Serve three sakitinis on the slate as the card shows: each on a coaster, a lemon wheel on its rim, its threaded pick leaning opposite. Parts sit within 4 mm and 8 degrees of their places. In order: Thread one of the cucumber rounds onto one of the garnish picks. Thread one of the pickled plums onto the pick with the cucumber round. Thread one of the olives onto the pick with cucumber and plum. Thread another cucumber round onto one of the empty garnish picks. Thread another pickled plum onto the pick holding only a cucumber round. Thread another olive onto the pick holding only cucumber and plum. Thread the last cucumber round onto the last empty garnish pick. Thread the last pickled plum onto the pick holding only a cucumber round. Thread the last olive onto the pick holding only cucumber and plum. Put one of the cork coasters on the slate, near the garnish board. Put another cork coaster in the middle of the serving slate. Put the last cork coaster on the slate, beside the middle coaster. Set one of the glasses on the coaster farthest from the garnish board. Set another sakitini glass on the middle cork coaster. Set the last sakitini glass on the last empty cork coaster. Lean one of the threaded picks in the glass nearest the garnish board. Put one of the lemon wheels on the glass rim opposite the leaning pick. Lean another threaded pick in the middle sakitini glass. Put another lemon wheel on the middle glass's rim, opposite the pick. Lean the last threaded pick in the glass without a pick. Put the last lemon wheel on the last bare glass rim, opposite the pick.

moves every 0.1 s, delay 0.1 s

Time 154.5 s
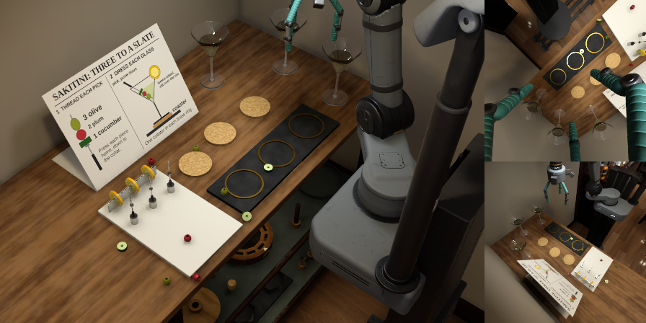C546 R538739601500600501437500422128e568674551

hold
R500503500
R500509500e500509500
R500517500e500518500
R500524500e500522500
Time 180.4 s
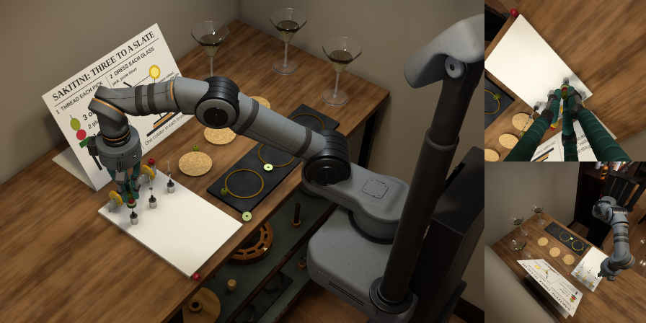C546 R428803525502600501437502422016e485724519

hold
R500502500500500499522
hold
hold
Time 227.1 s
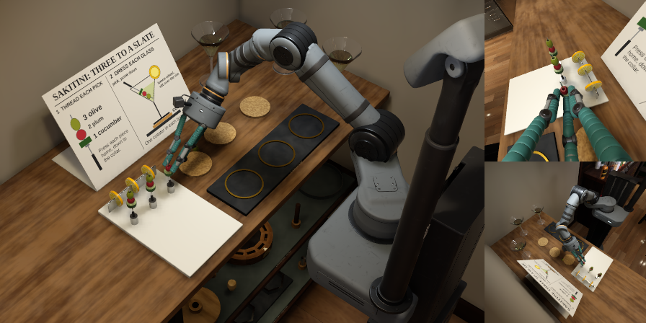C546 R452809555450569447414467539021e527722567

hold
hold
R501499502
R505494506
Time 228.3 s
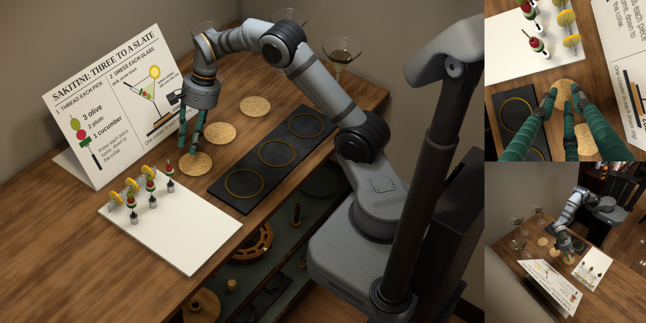C546 R464817584487598485402490519034e517720564

R506512525516497487500
R504507514510498493500
R501503506505499497500
hold
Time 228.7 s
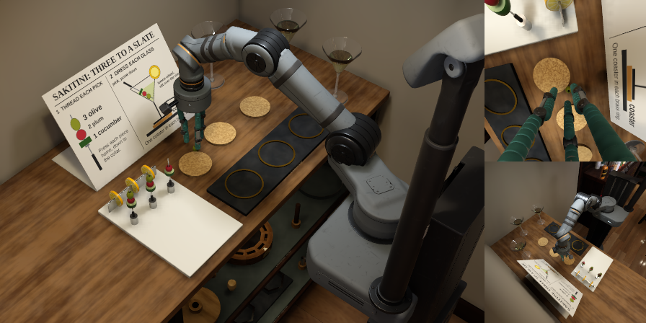C546 R465820591500600499401500515034e511723562

hold
R500501500
hold
hold
R500500501500498500500
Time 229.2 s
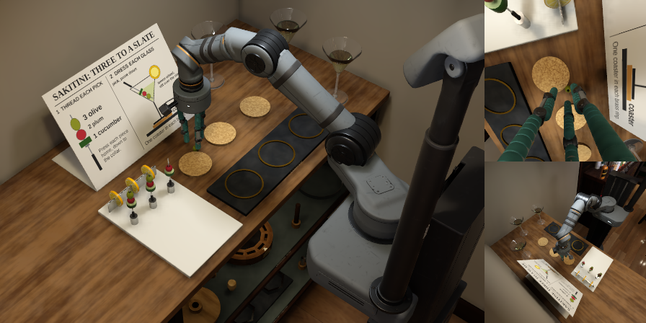C546 R465820591500600500401500515034e511723562

R500501503500490500500
R500502505500479500500
R500503507500468500500
R499503508500461500500
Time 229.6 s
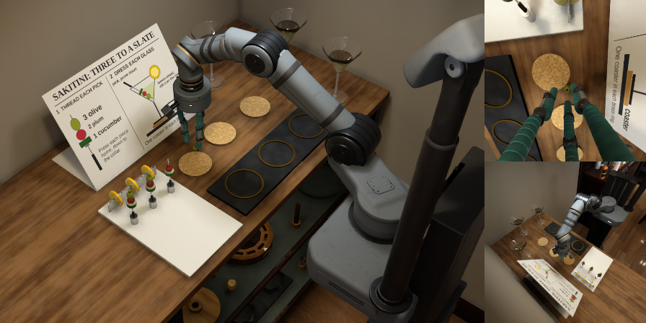C546 R465821593500600500400500493034e511725563

R499503508499466500500
R500503506499476500500
R500502503500486501500
R500500501500494501500
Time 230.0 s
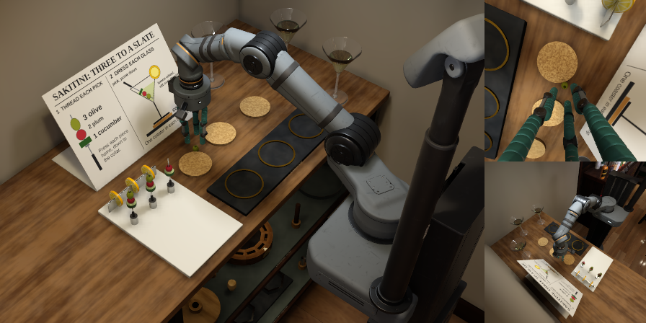C546 R465822596500600500413500451034e510727565

R500499500500498500500
hold
hold
hold
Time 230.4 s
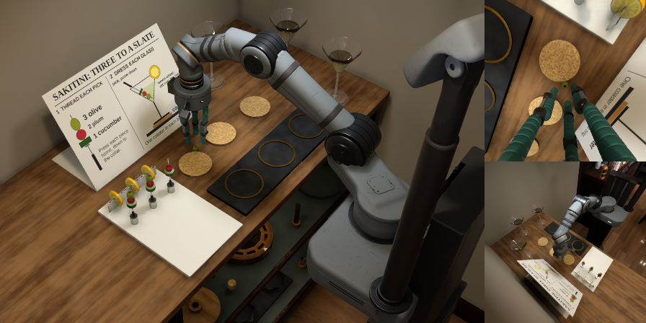C546 R465822596500600500415500448034e510727565

R500500500
hold
hold
R500510500500500500497
R500519500
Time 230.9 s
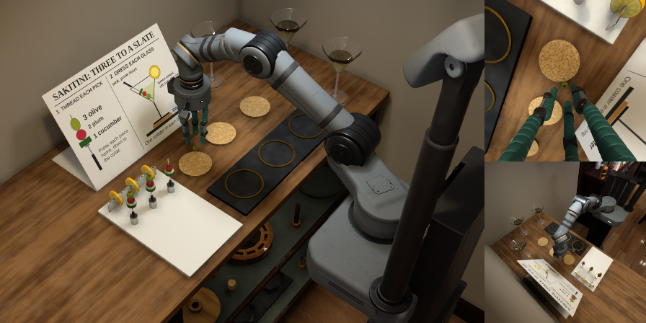C546 R465823596500600500415500448034e510727565

R500522501
R499518501
R500510500
R500503499
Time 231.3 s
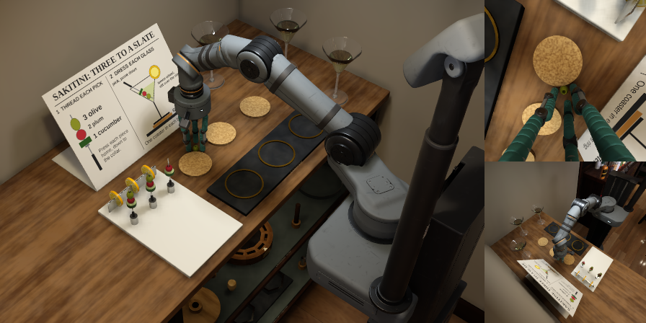C546 R465831596500600500415500448031e508731566

hold
hold
R500500501500500500486
hold
hold
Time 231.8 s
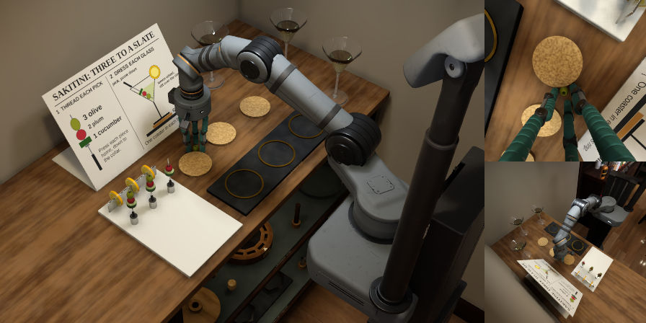C546 R465831596500600500415500448029e508731566

hold
hold
hold
R500498500
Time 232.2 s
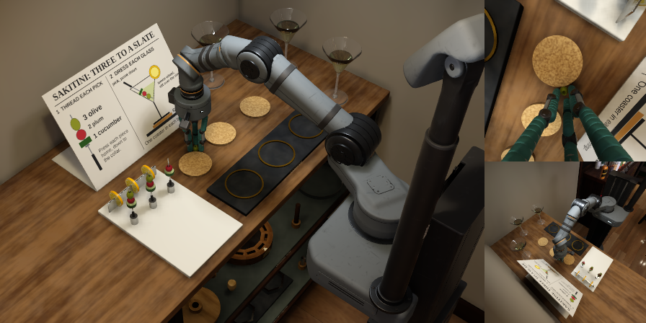C546 R465831596500600500415500448021e508731566

R500489499500500500494e505496498
R499478497
R498465492
R495457487
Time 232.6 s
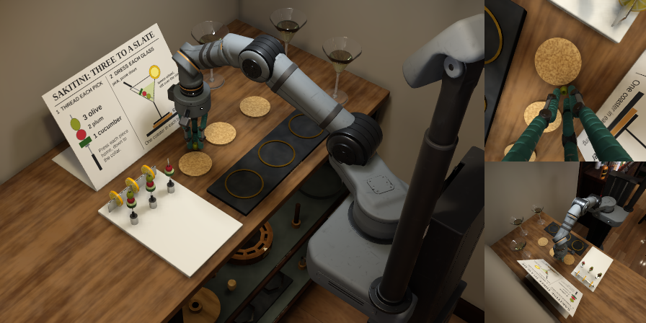C546 R465824595500600500415500448021e510727564

R493453483
R492452480
R491455474500500499500
R489460468
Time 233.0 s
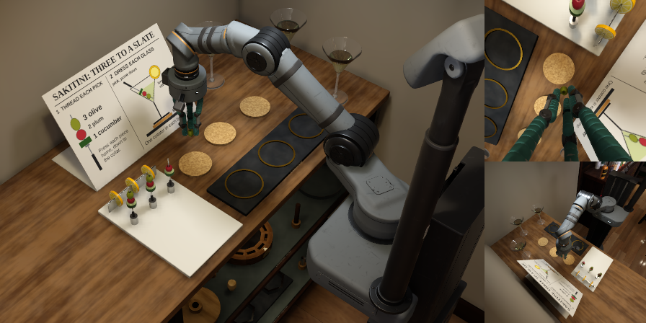C546 R462804587499600500415500448020e512717556

R486469461
R483478456
R482488453
R483495453
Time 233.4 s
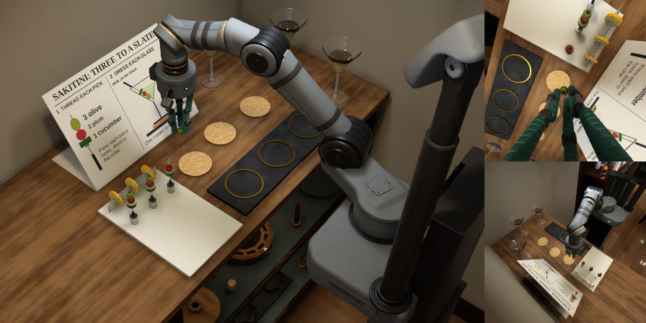C546 R455792570500600500415500448020e509712545

R486498462
R490499474500500500500
R495500487
R498500495
